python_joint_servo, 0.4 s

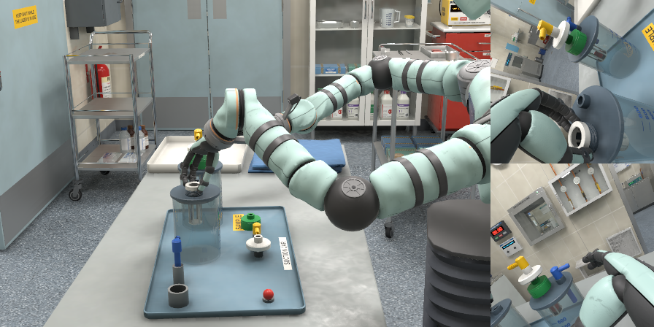R joints 83 59 -84 95 -35 -10 -148, 622 -49 180, 10 96 -24, 99 -11 0, 81, tips 13 -31 89, 18 110 90, 3 110 91. L joints 65 48 -27 86 82 -91 16, 648 228 171, 23 22 -95, -76 65 -3, 30, tips 11 -18 104, 18 -60 105, 3 -61 105. Torso joints 235. Base. Camera 222 1432 620, 25 -92 -30, -97 -25 -2
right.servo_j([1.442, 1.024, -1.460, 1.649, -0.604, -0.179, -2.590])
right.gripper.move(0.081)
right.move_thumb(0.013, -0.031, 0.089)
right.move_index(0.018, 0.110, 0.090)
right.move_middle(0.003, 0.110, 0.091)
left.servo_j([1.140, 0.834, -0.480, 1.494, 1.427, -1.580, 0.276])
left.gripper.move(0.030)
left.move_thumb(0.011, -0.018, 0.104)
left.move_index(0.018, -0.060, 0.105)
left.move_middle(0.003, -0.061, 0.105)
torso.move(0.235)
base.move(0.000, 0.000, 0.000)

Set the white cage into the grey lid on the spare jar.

left.servo_j([1.143, 0.835, -0.480, 1.494, 1.430, -1.582, 0.277])
left.gripper.move(0.037)
left.move_thumb(0.011, -0.015, 0.104)
left.move_index(0.018, -0.064, 0.105)
left.move_middle(0.003, -0.065, 0.105)
